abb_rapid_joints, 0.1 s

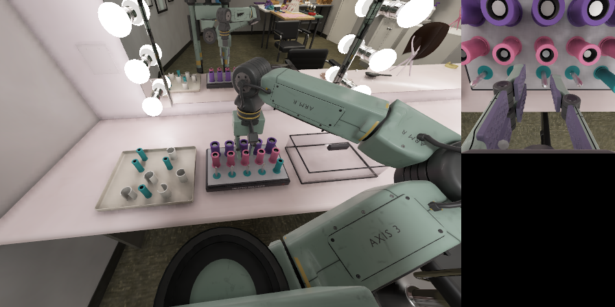R joints 81 109 -73 124 -65 94 -134, 583 -92 142, 0 -1 -100, 0 -100 1, 30. Torso joints 568. Base. Head -6 49. Camera 234 -8 535, 66 -7 -75, -10 -100 0
MoveAbsJ [80.9,108.7,-72.6,123.6,-65.1,93.6,-133.6], vmax, fine, tool0;
g_MoveTo 30.0;
Set_torso [567.8];
Set_base [0.0,0.0,0.0];
Set_head [-5.7,48.8];

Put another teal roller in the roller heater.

MoveAbsJ [73.6,110.0,-73.3,123.7,-64.3,92.0,-126.4], vmax, fine, tool0;
Set_base [-0.2,0.0,0.0];
